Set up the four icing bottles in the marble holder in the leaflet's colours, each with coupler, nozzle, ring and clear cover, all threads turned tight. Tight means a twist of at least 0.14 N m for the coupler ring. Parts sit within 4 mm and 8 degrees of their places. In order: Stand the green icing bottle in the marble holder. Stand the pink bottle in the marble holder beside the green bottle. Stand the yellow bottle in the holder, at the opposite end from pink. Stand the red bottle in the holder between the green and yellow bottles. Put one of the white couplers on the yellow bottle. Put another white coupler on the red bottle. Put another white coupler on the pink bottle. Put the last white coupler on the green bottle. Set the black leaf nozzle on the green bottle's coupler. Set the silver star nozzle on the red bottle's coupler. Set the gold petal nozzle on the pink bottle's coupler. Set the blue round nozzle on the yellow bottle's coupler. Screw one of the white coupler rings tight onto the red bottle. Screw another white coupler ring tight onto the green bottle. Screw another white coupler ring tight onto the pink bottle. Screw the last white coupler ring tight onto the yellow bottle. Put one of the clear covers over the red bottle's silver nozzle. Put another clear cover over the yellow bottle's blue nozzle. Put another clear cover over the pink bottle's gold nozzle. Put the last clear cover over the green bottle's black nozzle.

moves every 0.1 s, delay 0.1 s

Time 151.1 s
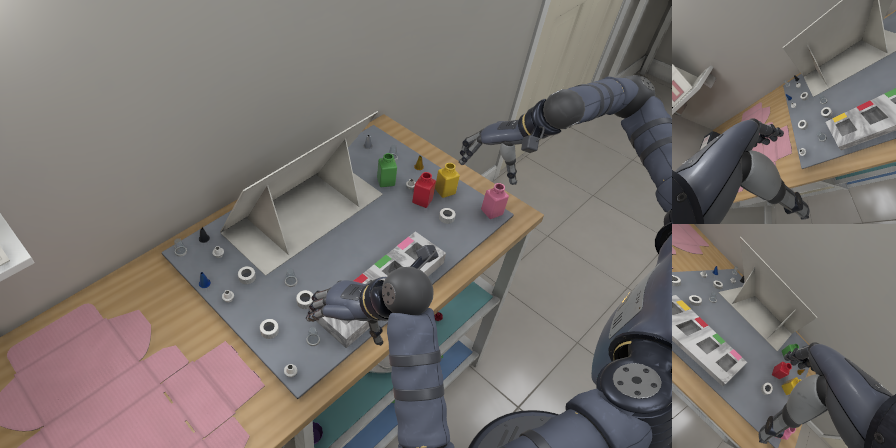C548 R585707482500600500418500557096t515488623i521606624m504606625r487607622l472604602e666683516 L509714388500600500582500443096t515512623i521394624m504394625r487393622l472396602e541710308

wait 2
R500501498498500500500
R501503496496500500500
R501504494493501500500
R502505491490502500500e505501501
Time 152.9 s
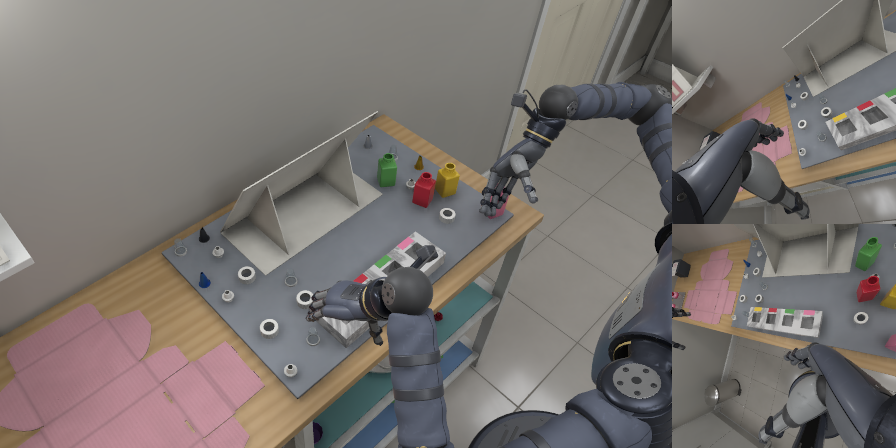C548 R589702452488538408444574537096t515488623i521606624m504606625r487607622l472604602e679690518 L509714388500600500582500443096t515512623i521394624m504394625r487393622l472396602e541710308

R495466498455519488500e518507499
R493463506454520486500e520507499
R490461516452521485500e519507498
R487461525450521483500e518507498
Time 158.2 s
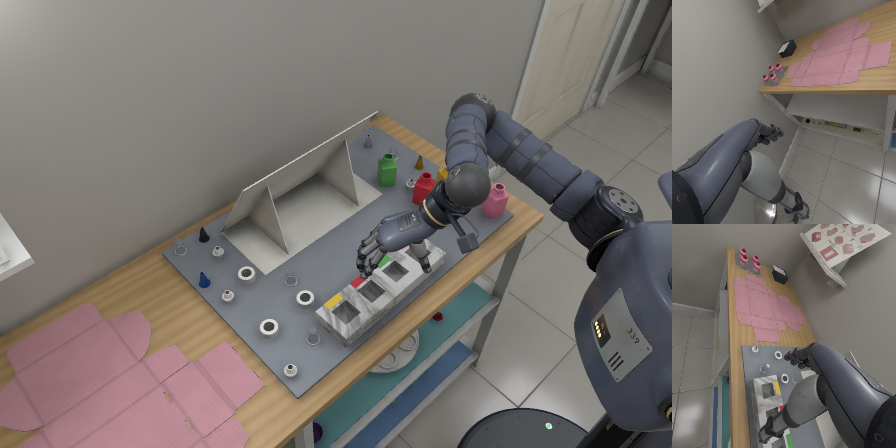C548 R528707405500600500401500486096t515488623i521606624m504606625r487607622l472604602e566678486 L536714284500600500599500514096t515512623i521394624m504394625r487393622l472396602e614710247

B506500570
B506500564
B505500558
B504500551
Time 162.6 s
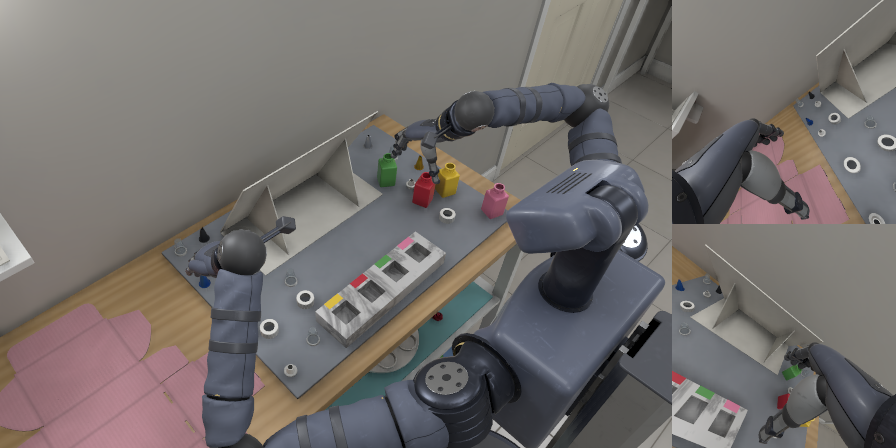C548 R547707485500600500432500574096t515488623i521606624m504606625r487607622l472604602e635678500 L452714410500600499568499427096t515512623i521394624m504394625r487393622l472396602e465710325

R498499499 L499500498
hold
hold
R501500500
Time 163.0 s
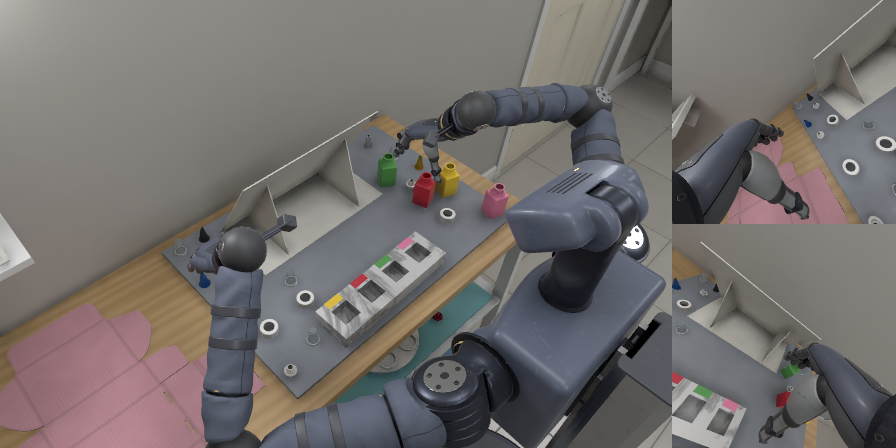C548 R547707485500600500433500574096t515488623i521606624m504606625r487607622l472604602e635678500 L452714410500600499568500426096t515512623i521394624m504394625r487393622l472396602e465710325

hold
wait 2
B500500500
hold
Ri501500500m501500500r500484501l500495503
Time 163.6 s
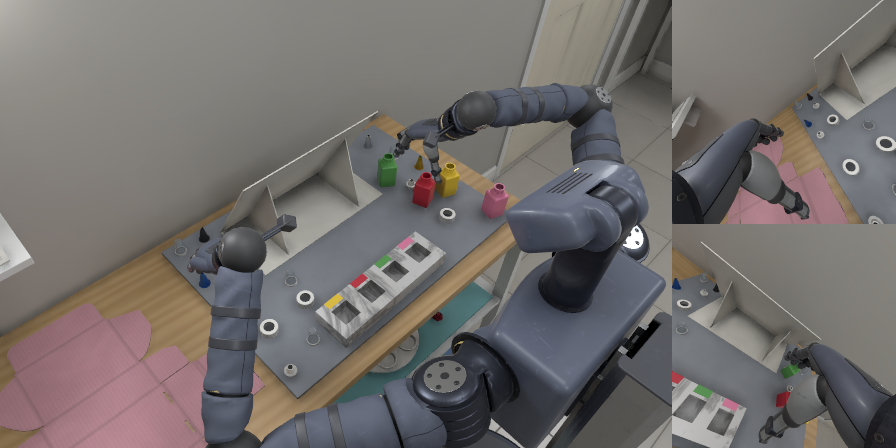C548 R547707485500600500433500574096t515488623i521606624m504606625r487607622l472604602e635678500 L452714410500600500568500426096t515512623i521394624m504394625r487393622l472396602e465710325

Ri502500500r500456492l502471507
Ri502500500m502500500r502439465l507442491
Rr503455448l507443462
Rr502481461l503470453
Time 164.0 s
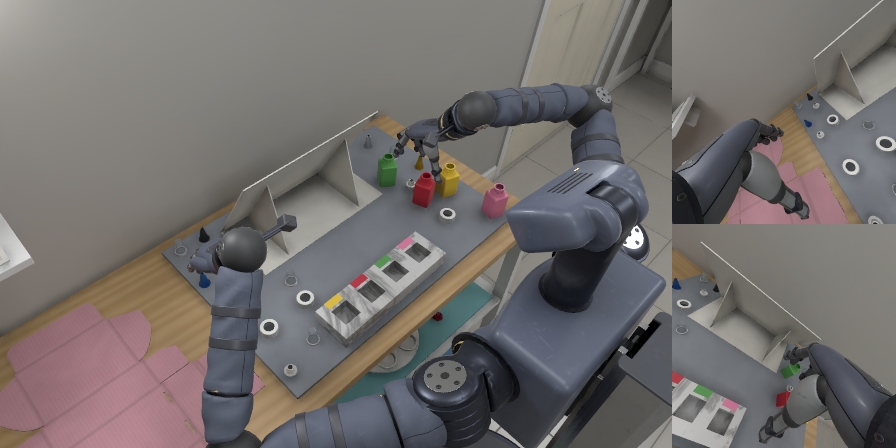C548 R547707485500600500433500574096t515488623i523606624m506606625r489542587l478544591e635678500 L452714410500600500568500426096t515512623i521394624m504394625r487393622l472396602e465710325

Rl501495470
Rl500501492
Rt500502501i500496501m500497500r500501495l500501497
R498499504500502500500t500511501i500486501m500489500
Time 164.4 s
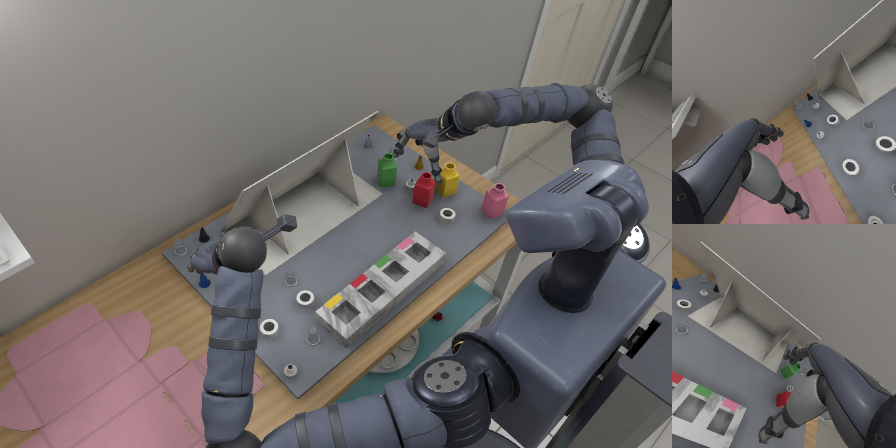C548 R547707485500600500433500574096t515488623i523605624m506606625r490539570l478538562e635678500 L452714410500600500568500426096t515512623i521394624m504394625r487393622l472396602e465710325

R496498509500504500500t500511501i500486501m500488500
R492496518500509500500t500513500i501489500m500488500
R488493527500514500500t500512500i501489500m500488500
R484491534500517500500t500513500i500489500m500488500
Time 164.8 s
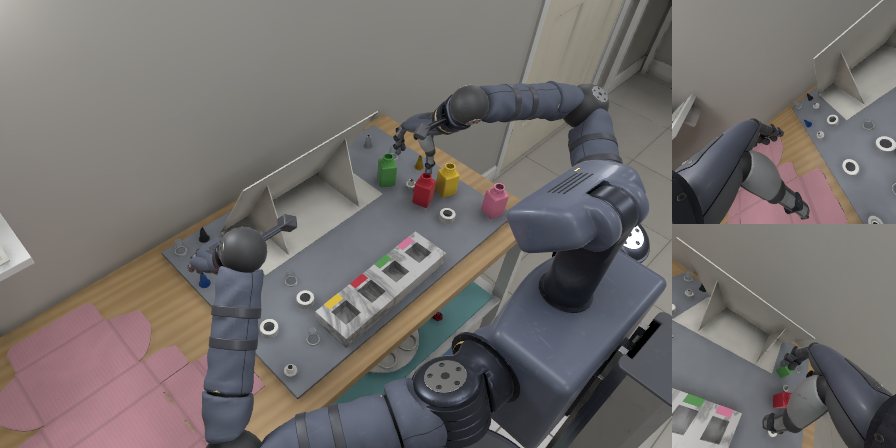C548 R544705491500600500441500580072t515503624i524589626m506591625r490540566l478539560e633677500 L452714410500600500568500426096t515512623i521394624m504394625r487393622l472396602e465710325

R483491538500519500500t500514500i500489500m500488500
R482490540501520500500t500503500i500499500m500499500e476491497
R482490541501520500500t501514499i499494499m500494499r500500498l501500498e473490496
R482490540501520500500t500503500i500497500m500495500r500500499l501500500e471492495
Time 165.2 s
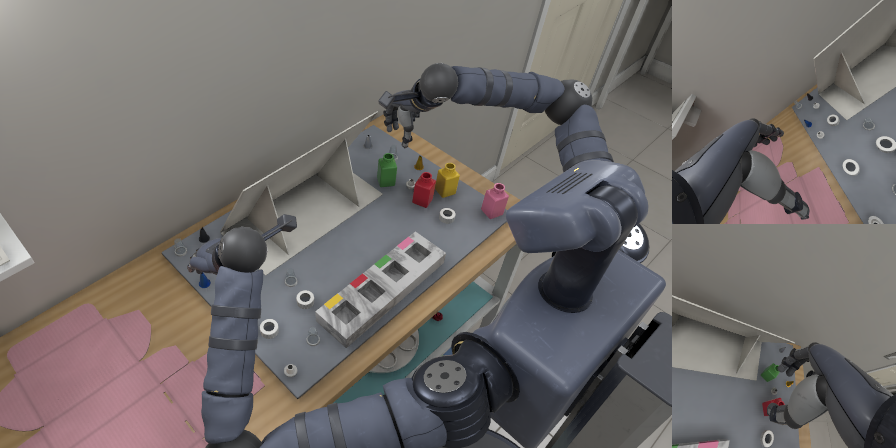C548 R536701508500600500466501594050t515515624i524579626m506581625r490540566l478539560e623675499 L452714410500600499568500426096t515512623i521394624m504394625r487393622l472396602e465710325

R482491540501519500500m500495500r500500501e469492493
R483491538501518500500r500500501
R485491534501517500500
R489493525501513501500
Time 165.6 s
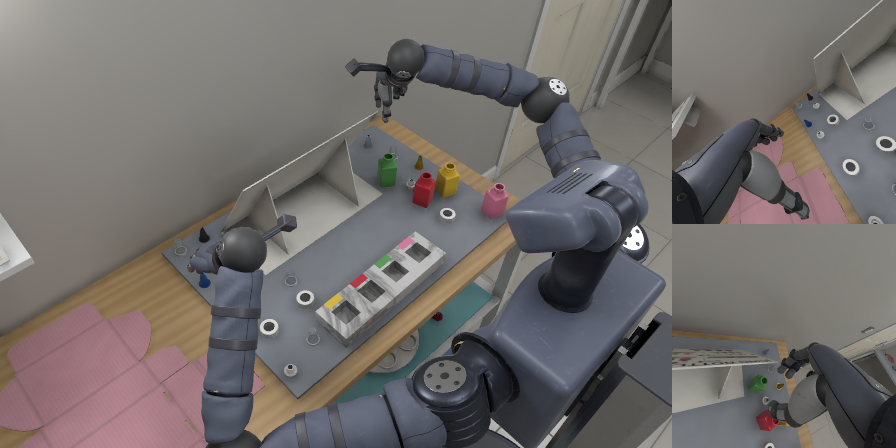C548 R529697525501600499494501600042t515518624i524575626m506576625r490540566l479539560e610671496 L452714410500600499568500426096t515512623i521394624m504394625r487393622l472396602e465710325

R493496516501508501500
R497498508501504500500
hold
hold
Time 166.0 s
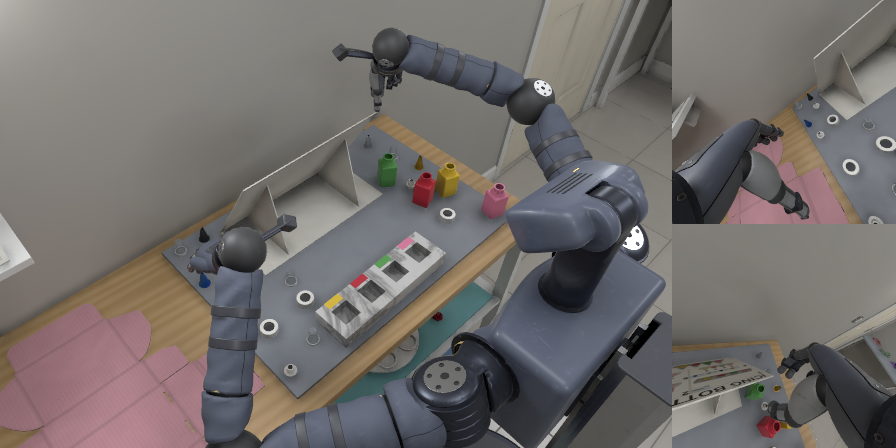C548 R526696531500600500505500600042t515518624i524575626m506576625r490540566l479539560e601670493 L452714410500600500568500426096t515512623i521394624m504394625r487393622l472396602e465710325

R503503504500499500500
R507509509500497500500
R513518516500495500500
R518527522500493501500
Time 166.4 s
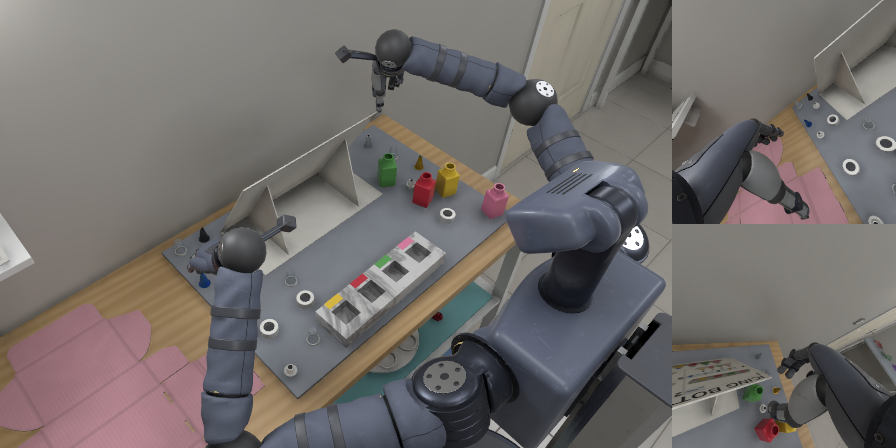C548 R528698534500600500502500600042t515518624i524575626m506576625r490540566l479539560e603671494 L452714410500600500568500426096t515512623i521394624m504394625r487393622l472396602e465710325

R519536524500492501500e529518512
R518542523500491500500
R514544517500491500500
R509545512500491500500
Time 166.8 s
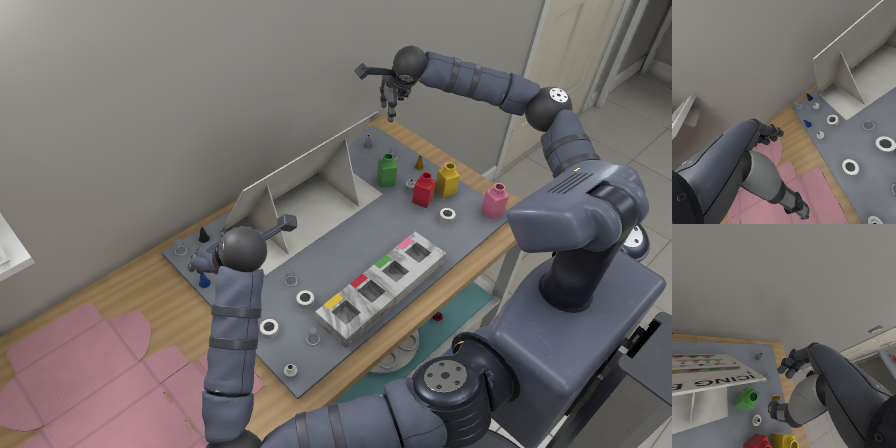C548 R536717545500600500488500599042t515518624i524575626m506576625r490540566l479539560e617682500 L452714410500600500568500426096t515512623i521394624m504394625r487393622l472396602e465710325

R506546508500491500500
R504547504500492500500e515520503
R501545501500492501500e512516502
R500540501500493501500
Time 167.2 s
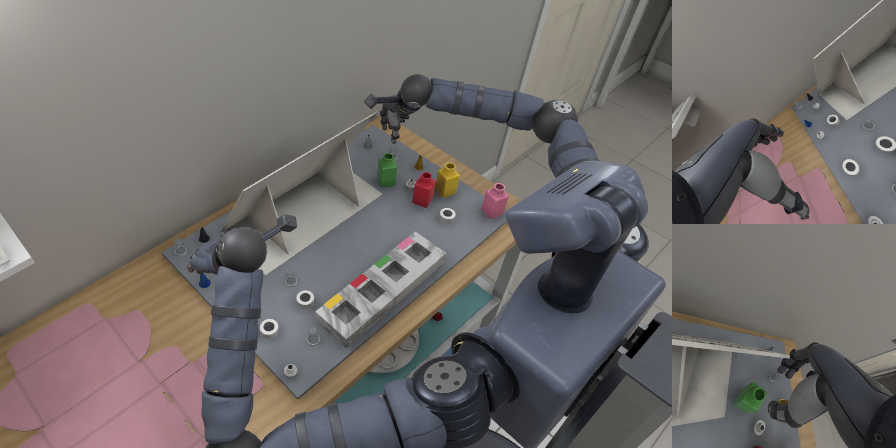C548 R538735547500600500476500597042t515518624i524575626m506576625r490540566l479539560e622689502 L452714410500600500568500426096t515512623i521394624m504394625r487393622l472396602e465710325

R500530500500495500500
R501519500500497500500
R500508500
hold
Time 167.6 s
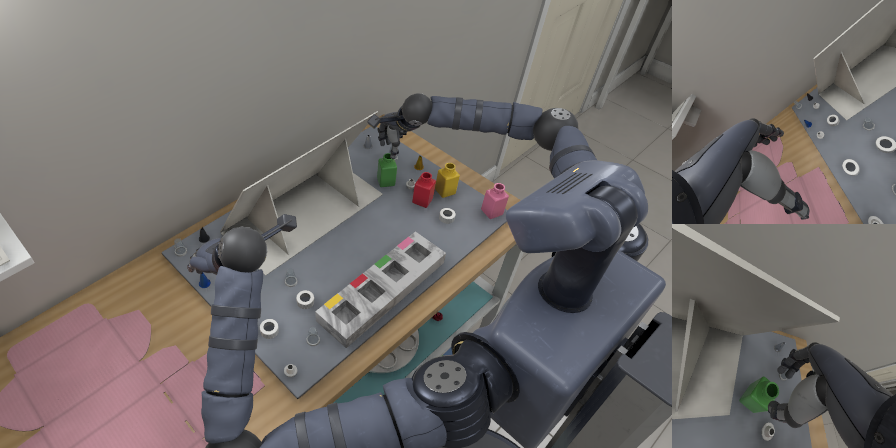C548 R538747547500600500470500595042t515518624i524575626m506576625r490540566l479539560e624695502 L452714410500600500568500426096t515512623i521394624m504394625r487393622l472396602e465710325

hold
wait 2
R500504500t500503500i500497500m500499500
R500508500t500509499i499494499m500496499r500500498l500500498
R500513500t500503500i500497500m500498500r500500499l500500499
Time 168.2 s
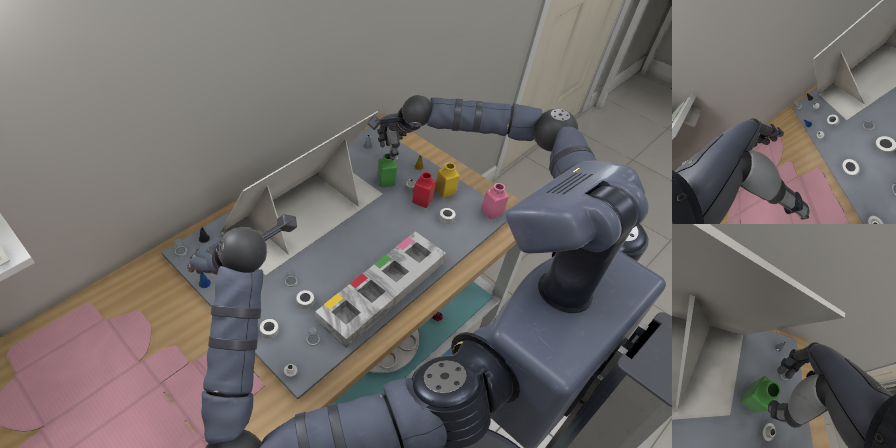C548 R538748547500600500470500595039t515520624i524573626m506575625r490540566l479539560e624695502 L452714410500600500568500426096t515512623i521394624m504394625r487393622l472396602e465710325

R500515500t500499500i500502500r500500501
R500514500r500500501l500500501
R500510500i500502500
Rt500499500
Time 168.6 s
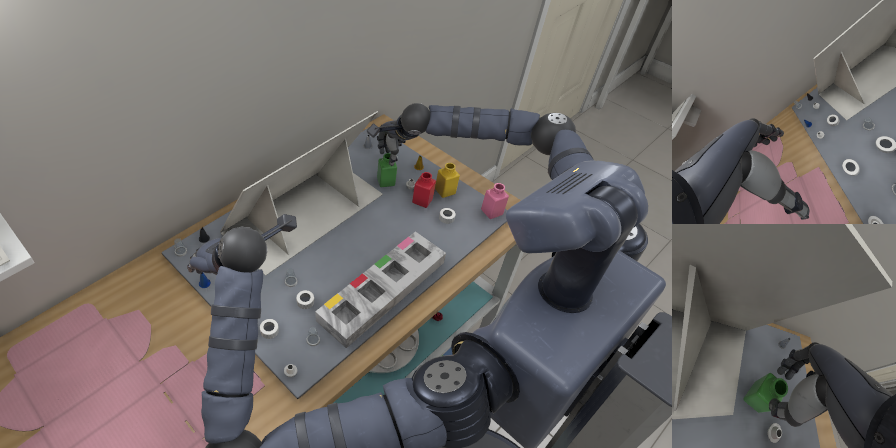C548 R537754547500600500470500595037t515521624i524574625m506573625r490540566l479539559e624698502 L452714410500600500568500426096t515512623i521394624m504394625r487393622l472396602e465710325

R500501500
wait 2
Rt500504500i500495500m500496500
Rt500505500m500495500
Ri500495500m500495500
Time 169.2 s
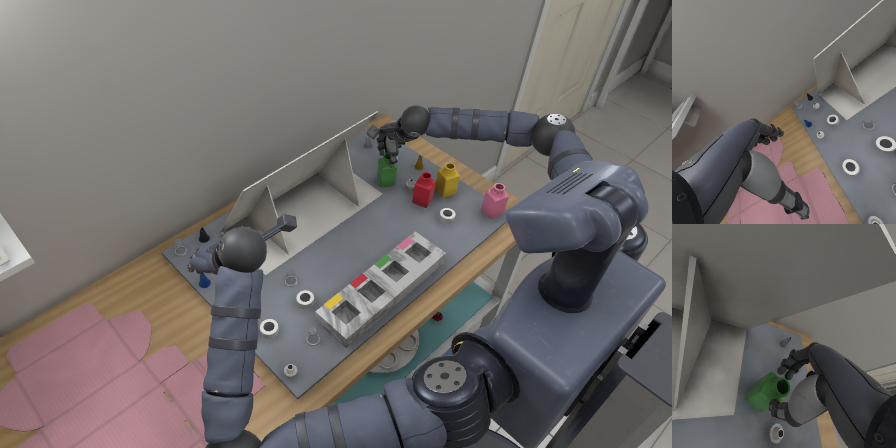C548 R537755547500600500470500595036t515521624i524572626m506572625r490540566l479539560e623699502 L452714410500600500568500426096t515512623i521394624m504394625r487393622l472396602e465710325

Rt500504500i500495500m500495500
Rt500503500i500495500m500495500
Rt500504500i500494500m500495500
Rt500499500i500494500m501500500
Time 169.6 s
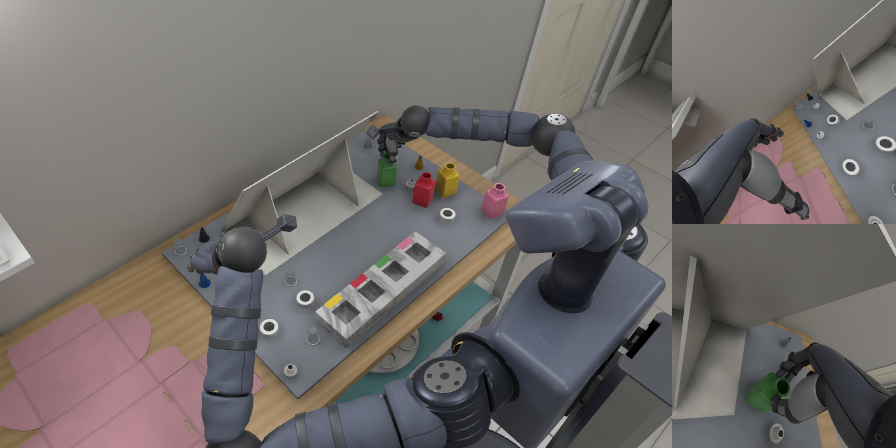C548 R537755547500600500470500595024t515526624i524565626m506566625r490540566l479539560e623699502 L452714410500600500568500426096t515512623i521394624m504394625r487393622l472396602e465710325

Rt500503499i500498499m500498499
R501500499t501511497i499497498m500495498r500501498l500500498
Rt501514497i499496498r500500497l501500497
R500499500m500495498r500500497
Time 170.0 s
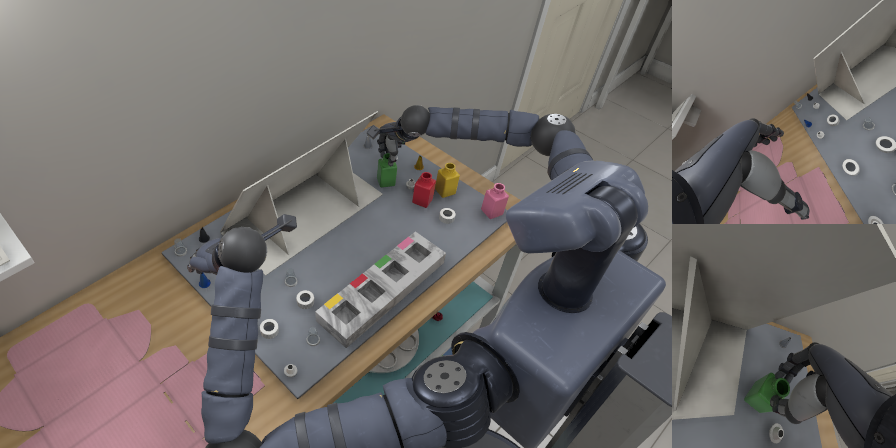C548 R537755547500600500470500595022t515527624i524563625m506565625r490540566l479539559e624699502 L452714410500600500568500426096t515512623i521394624m504394625r487393622l472396602e465710325

R500493500i499494499m500494498r500500497l501501497
R500486498501499500500r500500497
R500477487501495500500t500511497i499494498r500500497l500500498
R500473474500491500500r500500497l500500498
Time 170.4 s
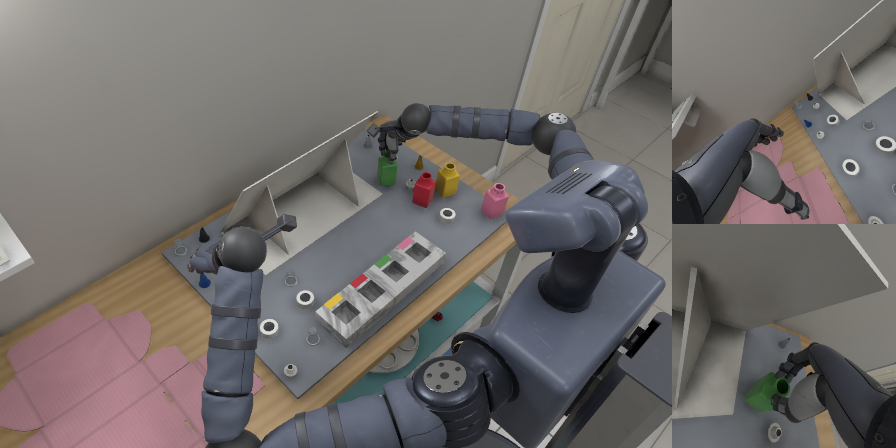C548 R537751546500600501468499595021t516528624i524564626m507565625r490540561l479540555e625697502 L452714410500600499568500426096t515512623i521394624m504394625r487393622l472396602e465710325

R500477460500490500500t501513497i499493498m499493498l500500498e513488500
R500484450500491500500t501515496m499492497r500501497l500501498e513488499
R500489446499492500500t502516496i499492498l500501498
R499492445499492499500
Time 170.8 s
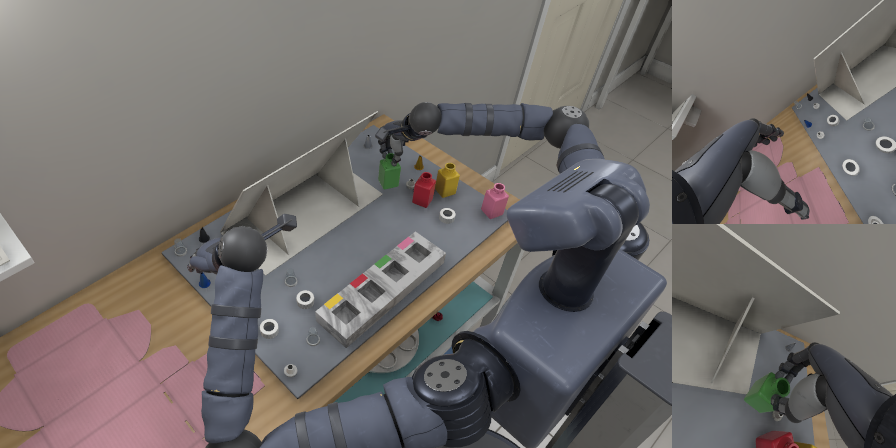C548 R538742531499600501456499590021t515528624i524563625m506565625r490540558l479540553e630693502 L452714410500600500568500426096t515512623i521394624m504394625r487393622l472396602e465710325

R499491446499491499500t501516495r499501499l500501499
R500492445499491500500
R500492445499491500500
R499492445500491500500r500502499e491493500
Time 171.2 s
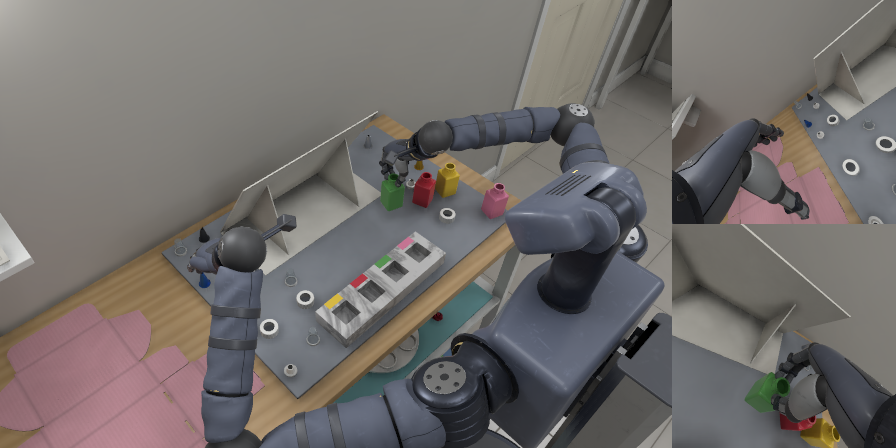C548 R538739504500600501444499583020t515528624i524563625m506565625r490542556l478542551e631691502 L452714410500600499568500426096t515512623i521394624m504394625r487393622l472396602e465711326

R498493445500491499500e488491501
R499494445499491499500e484491500
R499495445499492500500
R499496446499492500500
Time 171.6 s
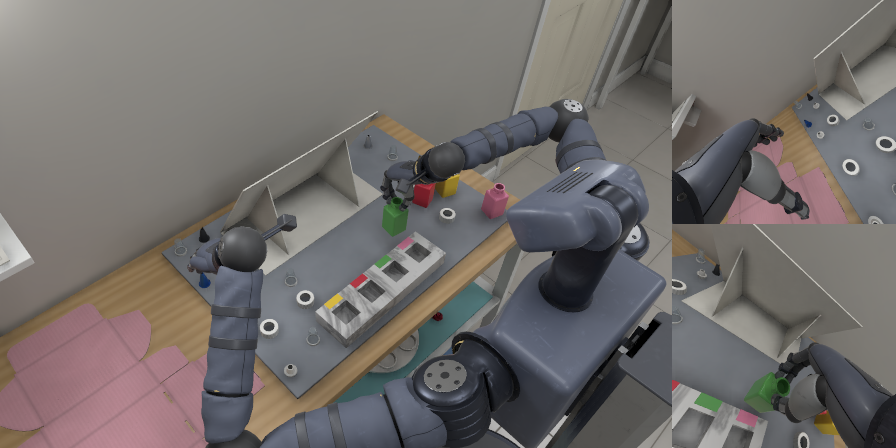C548 R538736483500600501434499575020t515528624i524563625m506565625r490543556l478542551e626688502 L452714410500600499568500426096t515512623i521394624m504394625r487393622l472396602e465710325

R499503451499491499500
R500510459500490499500
R500513474500491500500
R500512489499494500500
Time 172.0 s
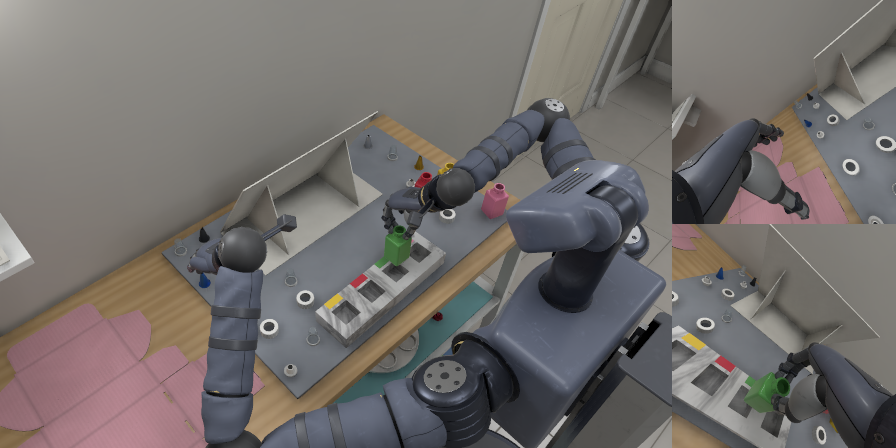C548 R538738460500600501423500564020t515528624i524563625m506565625r490543556l478542551e614689501 L452714410500600499568500426096t515512623i521394624m504394625r487393622l472396602e465710325

R501508497499497500500
hold
hold
hold
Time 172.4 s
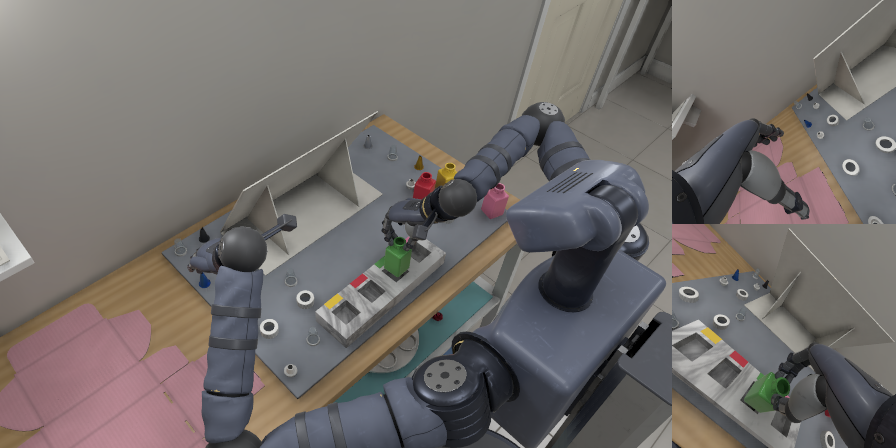C548 R538741458500600500421500561020t515528624i524563625m506565625r490543556l478542551e615690501 L452714410500600499568500426096t515512623i521394624m504394625r487393622l472396602e465710325

R499504500500502500500
R499509501500504501500
R500513501500503501500e496505499
R501515500e498505499
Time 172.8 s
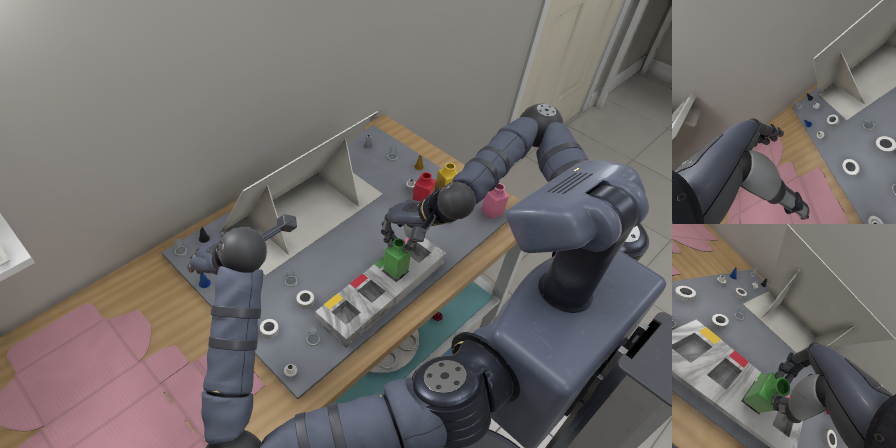C548 R538744459499600500423499564020t515528624i524563625m506565625r490543556l478542551e614692501 L452714410500600500568500426096t515512623i521394624m504394625r487393622l472396602e466709325

R500514499t502515496i498491497m500492497
R500513499
R500510500
R501509500500501500500
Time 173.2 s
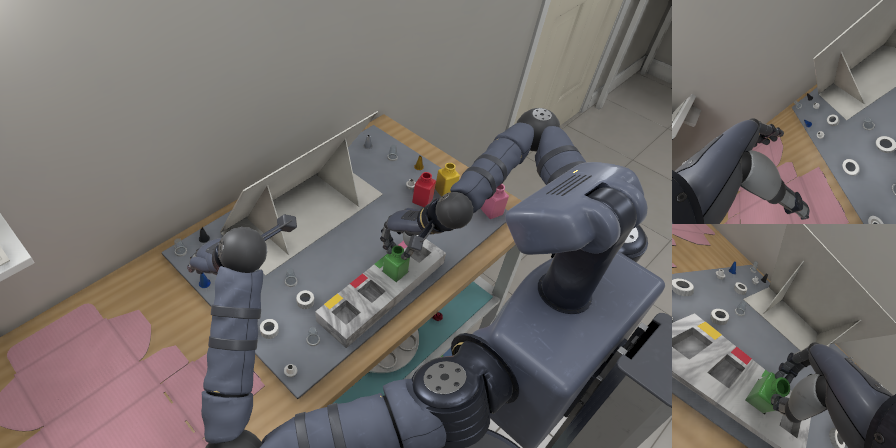C548 R538749458499600500423499564020t515528624i524563625m506565625r490543556l478542551e613695501 L452714410500600500568500426096t515512623i521394624m504394625r487393622l472396602e465710325

hold
hold
R500501500t501512497i499494498m500494498
Rt500504499i500498499m500498499
Rt500499500i500501500m500501500
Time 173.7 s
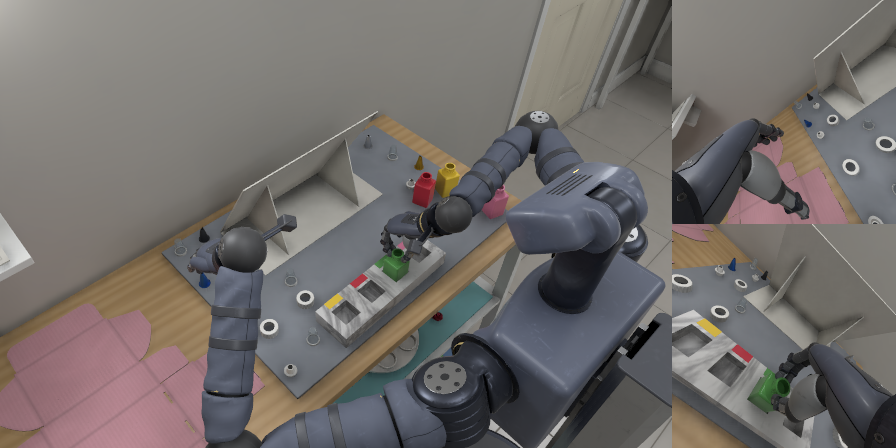C548 R538752459499600500424499565021t515528624i524563625m506565625r490543556l478542551e613696501 L452714410500600500568500426096t515512623i521394624m504394625r487393622l472396602e465710325

R500500500t500498500i500502500m500502500
R500495500t500497500i500503500m500503500
R501488501500499500500t500496500i500504500m500504500
R507479505501495500500t500492500i500510500m500508500r500498504l501498502
R515475511501492500500t500494500r500499503l500499503
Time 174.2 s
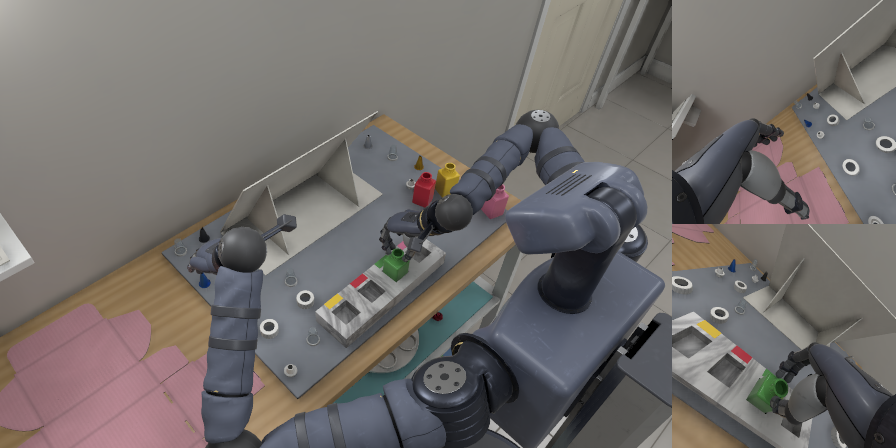C548 R538749459499600500424499565028t515524624i524567625m506568625r490543556l478542551e614695501 L452714410500600499568500426096t515512623i521394624m504394625r487393622l472396602e465710325

R527480521500491500500r500498506l500498506e554488502
R536487529499491500500r500499504
R541493533499492500500r500500504l500500502
R541497533500493500500r500500502l501500502
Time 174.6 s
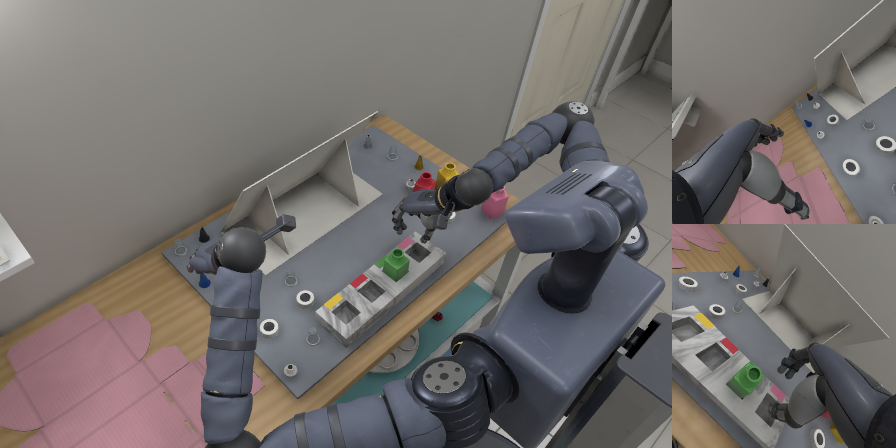C548 R550740469499600500415499553042t515518624i524575625m506575625r490541562l478539557e644691501 L452714410500600500568500426096t515512623i521394624m504394625r487393622l472396602e465710325

R540498532500493500500r500500502
R540499532500492499500r500500502l501499502
R540499533500491499500r500500502
R540498533500491500500r500499501l500500501
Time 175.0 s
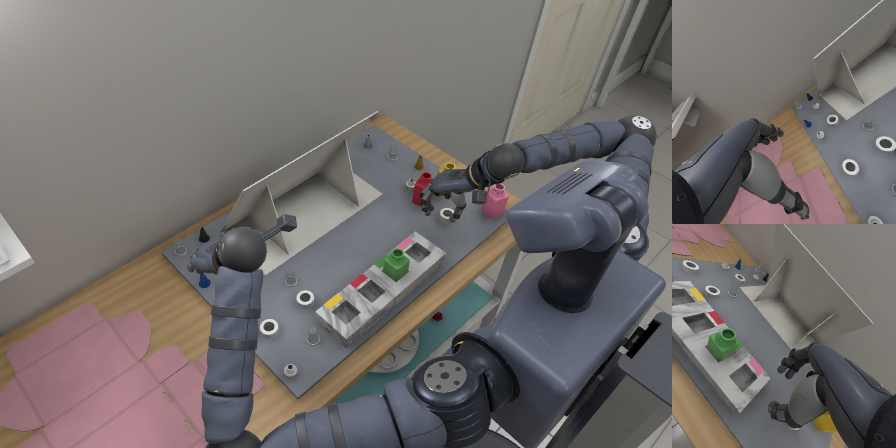C548 R568740484500600500410500543042t515518624i524575625m506575625r490541565l479539559e673695489 L452714410500600500568500426096t515512623i521394624m504394625r487393622l472396602e465710325

R541498533500491500500
R540499532500491499500
R540499532501492499500
R540499533501492500500
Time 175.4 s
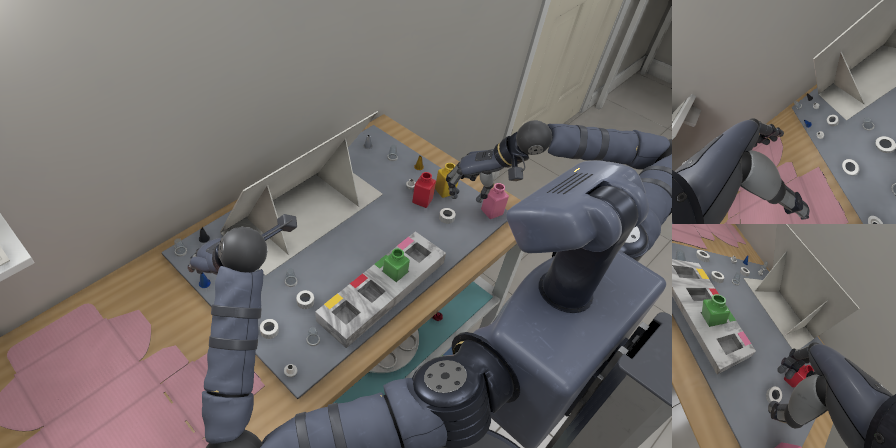C548 R584739497500600500405500532042t515518624i524575625m506575625r490540566l479539560e686697479 L452714410500600500568500426096t515512623i521394624m504394625r487393622l472396602e465710325

R540501533500492500500
R539504532500492499500e510504485
R534511528500491499500e506504490
R527516522500490499500e502503495
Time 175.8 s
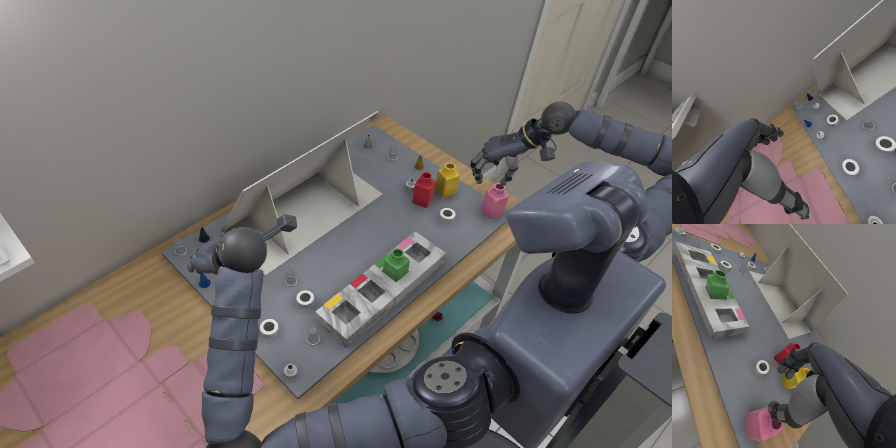C548 R603740513500600500402500519042t515518624i524575625m506575625r490540566l479539560e694699469 L452714410500600500568500426096t515512623i521394624m504394625r487393622l472396602e465710325

R516516513501492499500
R507513505501495500500
R502507501
R500502500
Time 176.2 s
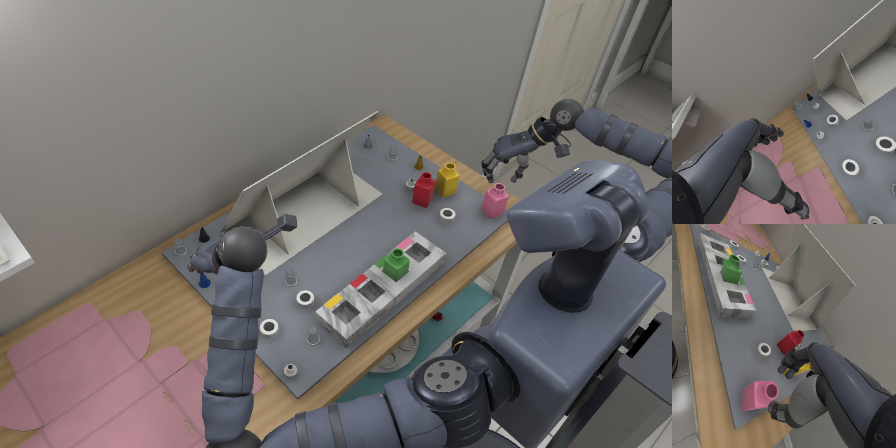C548 R609746518500600500400500509042t515518624i524575625m506575625r490540566l479539560e695699469 L452714410500600500568500426096t515512623i521394624m504394625r487393622l472396602e465710325

hold
hold
R500503500t500502500i500499500m500499500
R499508500t501508499i499496500m500496499r500500499l500500499
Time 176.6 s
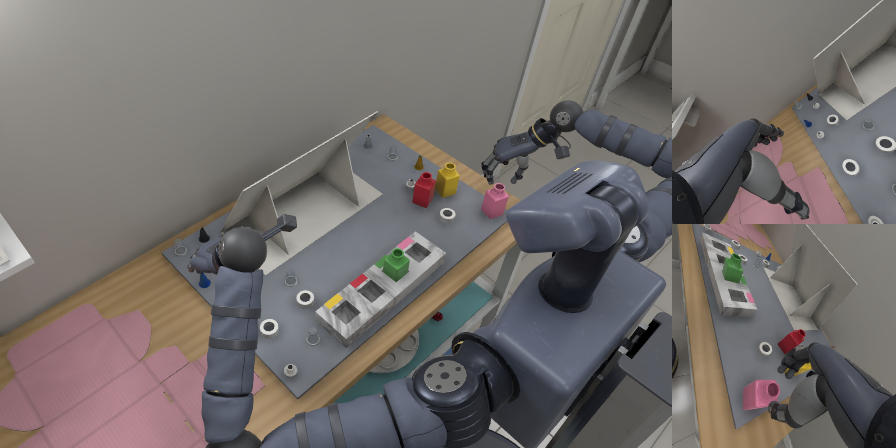C548 R609747518500600501400500509041t515518624i524575625m506575625r490540566l479539560e695699469 L452714410500600500568500426096t515512623i521394624m504394625r487393622l472396602e465710325

R499513500t500503500i500499500m500498500r500501500l501500500
R500515500t500508499i500496500m500496499r500500498l500500499
R500514500t500497500i500501500m500501500r500500501l500500501
R500510500i500501500
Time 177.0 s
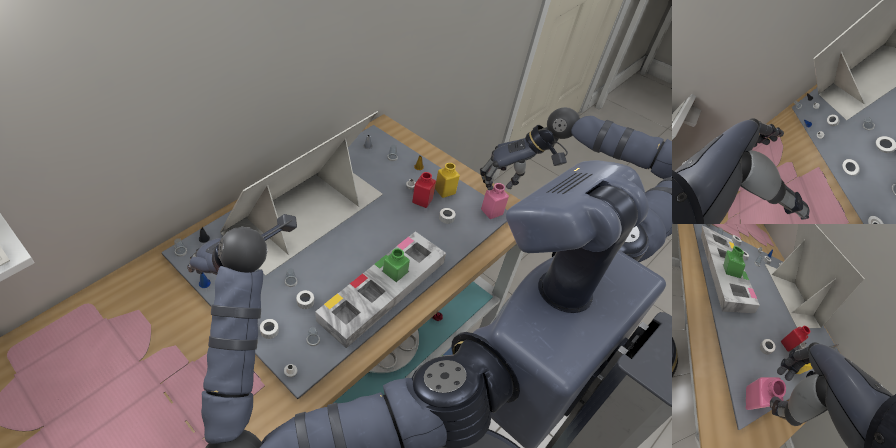C548 R609753518500600500400500509031t515525624i524572625m506571625r490540565l478539559e694699469 L452714410500600500568500426096t515512623i521394624m504394625r487393622l472396602e465710325

R500505500t500495501
hold
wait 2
Rt500506500i500495500m500496500
hold
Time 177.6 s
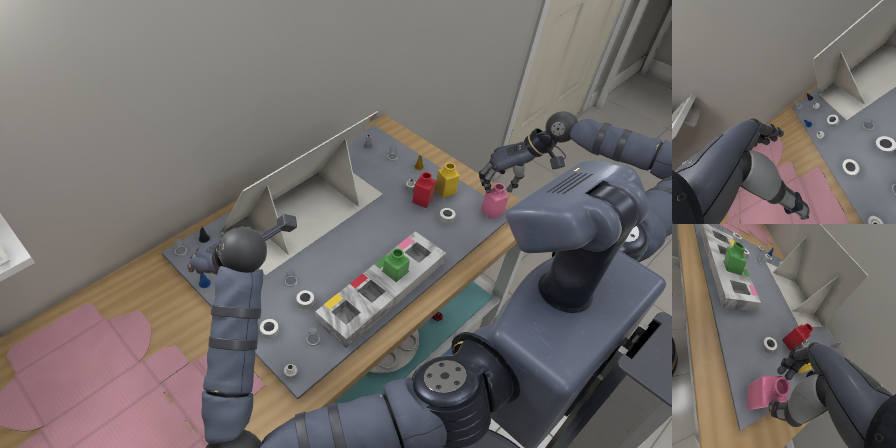C548 R609755518500600501400500509038t515520624i524573625m506573625r490540566l478539560e694699469 L452714410500600500568500426096t515512623i521394624m504394625r487393622l472396602e465710325

Rt500506500i500495500m500496500
Rt500505500i500495500m500496500
Rt500504500i500495500m500496500
Rt500499500i500495500m500496500
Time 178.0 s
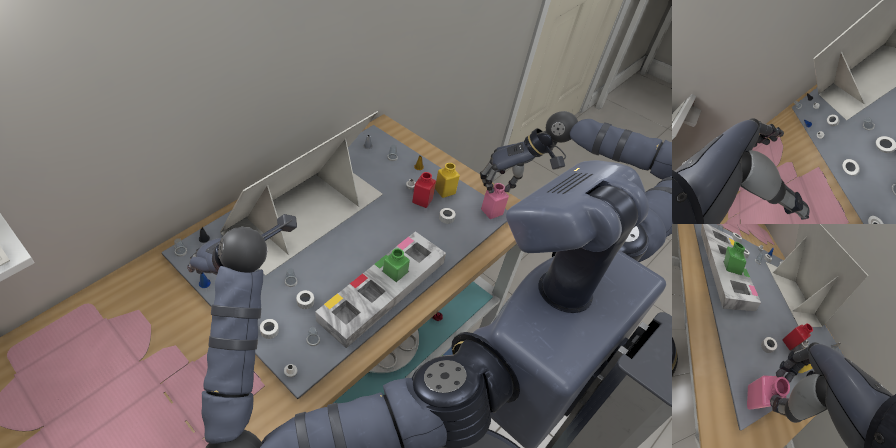C548 R609755518500600501400500509025t515527625i524566625m506567625r490540566l478539560e694699469 L452714410500600500568500426096t515512623i521394624m504394625r487393622l472396602e465710325

Ri500499500m500496501
Rt500505499i500498500m501500500l500500499
Rt501513497i499496499m500498499r500500498l501500498
Rt501515496i499495498m500497497r500500497l501500497
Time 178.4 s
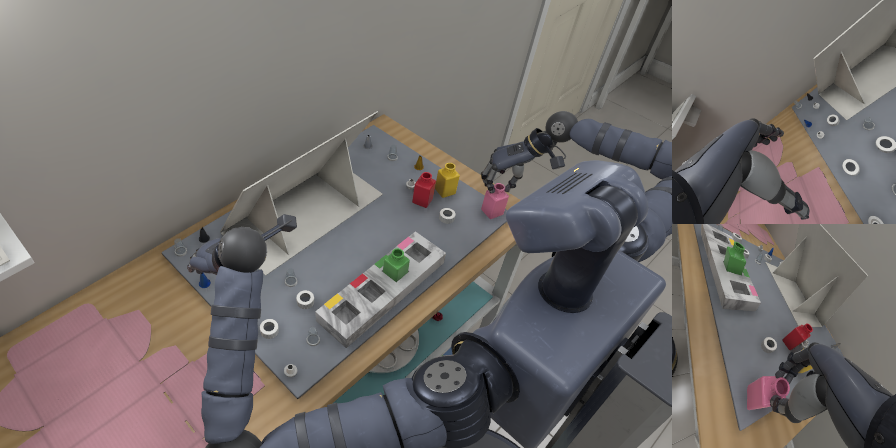C548 R609754518500600501400500509022t515528624i524565626m506566625r490540566l479539559e694699469 L452714410500600500568500426096t515512623i521394624m504394625r487393622l472396602e465710325

R500497500i499494498m500495498r500500497
R500491500i499493498m500494498r500500497l501500497
R495483496500498500500t501513497i499492498m500493498r500500497
R487476490499495499500r500500497l501500498
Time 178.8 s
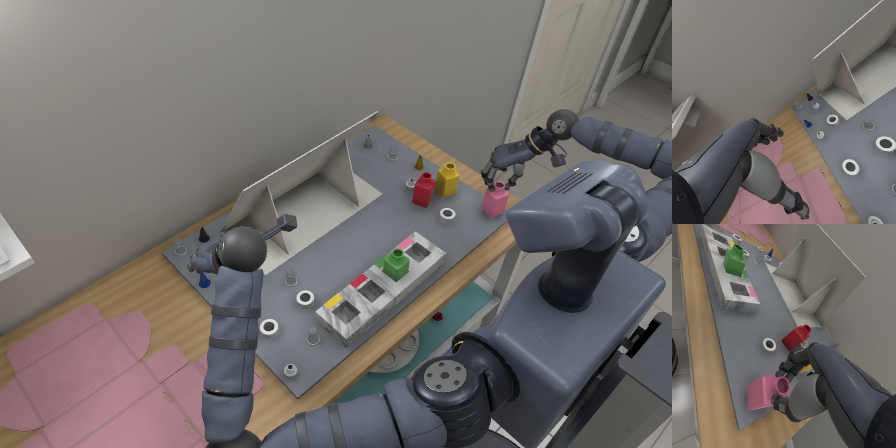C548 R609752518500600500400500509021t515529624i524565625m506566625r490540562l479539556e694699469 L452714410500600499568500426096t515512623i521394624m504394625r487393622l472396602e465710325

R477474482499493499500t502514497i498492498r500500497l500500498
R467479475500493500500t502517495i498491497m500493497l500500498
R461485470500494500500m500492497r500501497l500501498
R460489469500495500500
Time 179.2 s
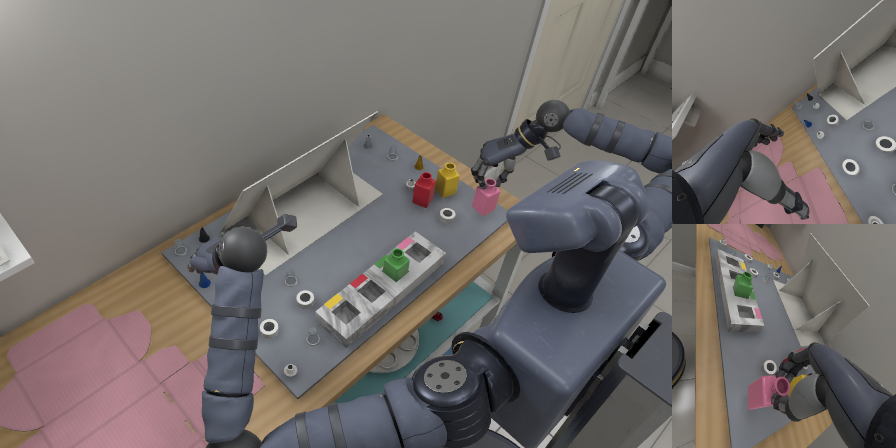C548 R597743509500600500400500499021t515529624i524564625m506565625r490540559l479539553e691698473 L452714410500600499568500426096t515512623i521394624m504394625r487393622l472396602e465710325

R460491469500495500500t502517495l500501499
R459491468500494501500r499501499l500501499
R459492468500494501500e472493523
R459492468500494500500e469491524
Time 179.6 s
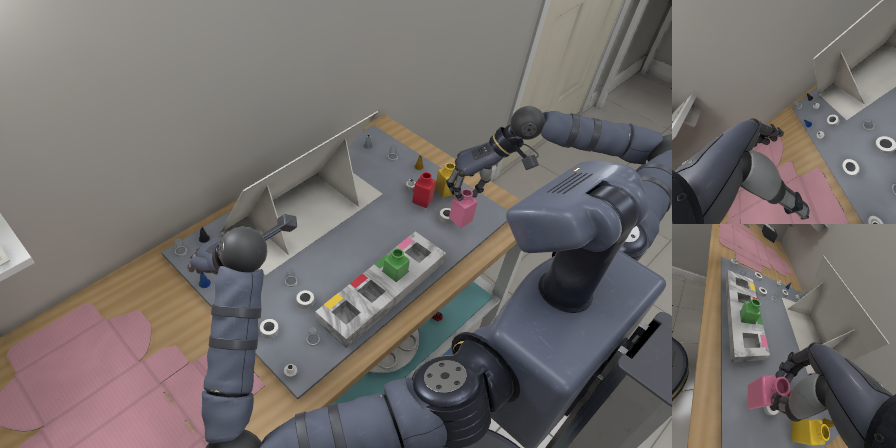C548 R579739494500600500400500490020t515529624i524564625m506565625r490541557l479541552e682697483 L452714410500600499568500426096t515512623i521394624m504394625r487393622l472396602e465710325

R460492468500494500500r500501499l500501499e465489524
R459493468500495500500
R461498470499494501500
R466505473499493501500
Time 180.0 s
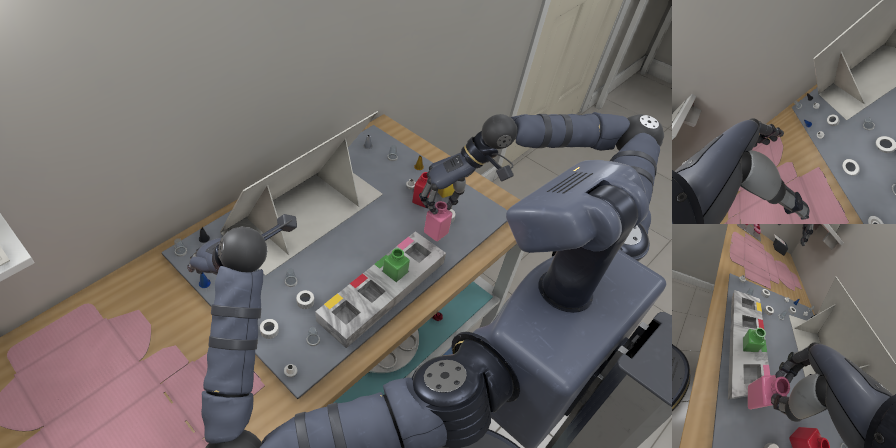C548 R561736480501600500402501482020t515529624i524564625m506565625r490542556l478542551e666692493 L452714410500600499568500426096t515512623i521394624m504394625r487393622l472396602e465710325

R476509481500494501500
R488511490500496500500
R497509496500497500500
R500504499
